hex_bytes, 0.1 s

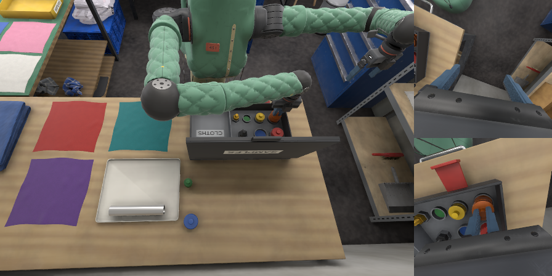R 360 760 488, 0 100 0, 100 0 2, 14. L 659 591 568, 0 100 0, 98 0 22, 100. Base. Camera 825, 4 91 42, 100 -4 0

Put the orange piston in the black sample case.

800800800800800800EB1804806801800800800178800800800
